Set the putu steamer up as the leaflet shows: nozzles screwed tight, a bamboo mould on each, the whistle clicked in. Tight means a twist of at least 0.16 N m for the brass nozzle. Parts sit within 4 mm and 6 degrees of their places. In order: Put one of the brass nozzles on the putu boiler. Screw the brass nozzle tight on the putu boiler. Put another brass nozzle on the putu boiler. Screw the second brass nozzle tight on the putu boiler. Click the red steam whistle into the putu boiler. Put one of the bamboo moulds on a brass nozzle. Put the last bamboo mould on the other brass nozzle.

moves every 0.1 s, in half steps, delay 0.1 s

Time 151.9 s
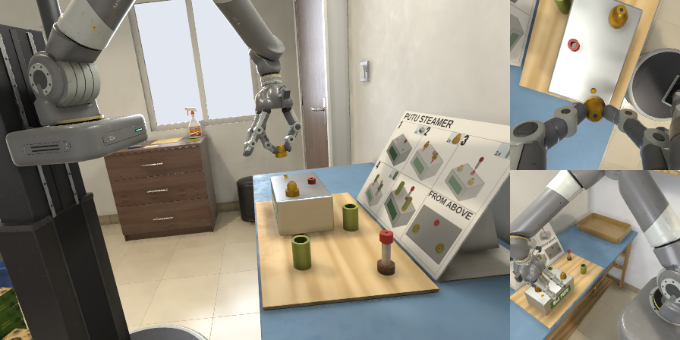C515 R513545472505599484406499467019t500477675i530608671m500520678r470598676e458420422

hold
hold
R503520489
R507540480500502500500
R508548482
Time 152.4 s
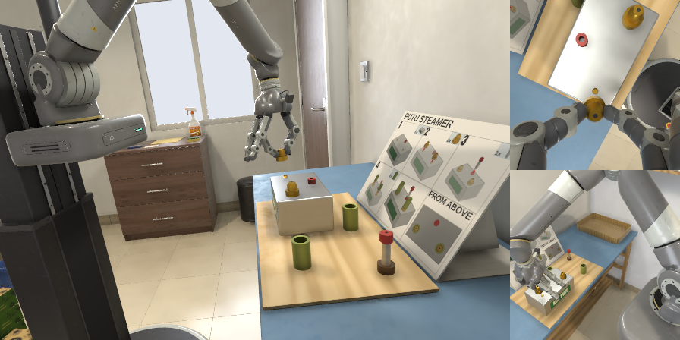C515 R513549472507599485409500458019t500477675i530608671m500520678r470598676e459421421

R505544488
R500536496
R501526497
R499514498
hold
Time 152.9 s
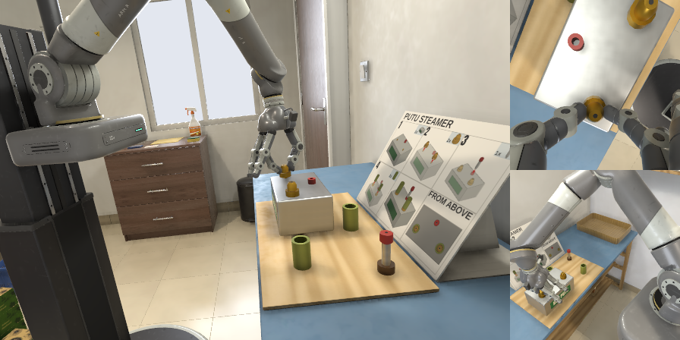C515 R515560469507599485409500459020t500477676i530608671m500520677r470598676e463427421

R499506498
hold
Rt500507498m500489497r500501499
Rt500502499m500496499r500500499
Rt500499500m500501500r500500501
Rt500498500m500502500r500500501
Rt500497500m500504500
Rt500496500m500505501r500502499
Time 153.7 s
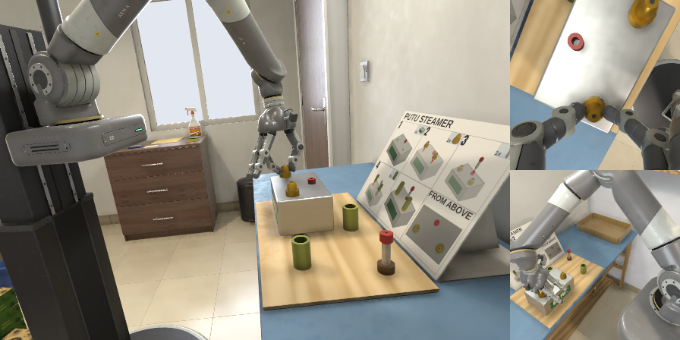C515 R515560469507599485409500458023t500475676i530608671m500521677r470599676e463427421

Rt500495500i500508494m500507501r500509494
Rt500495500i500507495m500507501r500519488
Rt500496500i500513490m500504501r500523483
Rt500499500m500501500r500520485
Ri500506495
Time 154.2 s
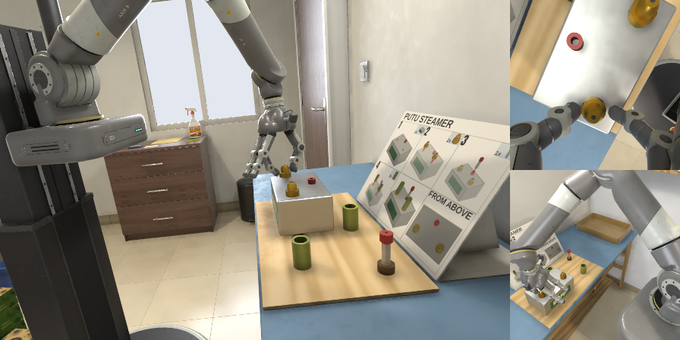C515 R514561469507599485409500459037t500469676i530617664m500529678r470614666e464427421

R502496499506500503500t500501500i500505495
R501494497516500507500i500505496
R501494495518500508500r500505496
R502496496517500506500t500504500m500497500r500505495
R501498502513500506500t500505500m500496500r500504496
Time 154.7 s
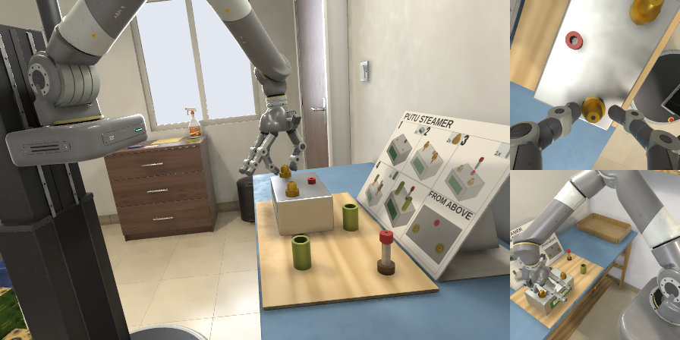C515 R515559468502600495409500459035t500469676i530625657m500528678r470622660e463429414

Rt500505500m500496500
R502500499503500501500t500505500m500496500
R500500500t500505500m500496500
Rt500505500m500496500
Rt500499500m500496500
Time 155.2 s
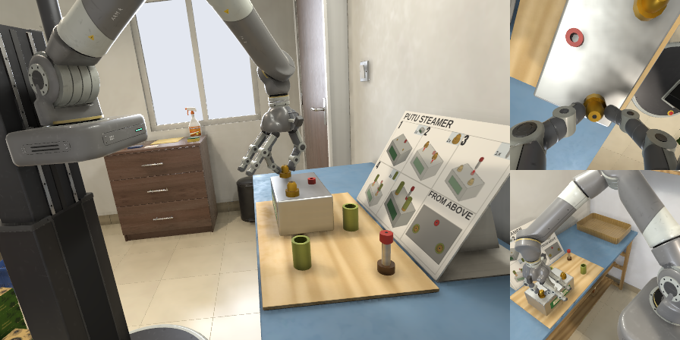C515 R515559468500600500409500458023t500476676i530625657m500522678r470625657e462430410

Rt500501499m500499500
Rt500506498i500498502m500494498r500498502
R499500498500508500500t500511496i500494505m500488495r500493506
R498500501500544500500t500513496i500493506m500484494r500493506
R497502499500580500500i500492506r500492506e490466550
R498500501500598500500i500492506r500492506e485450581
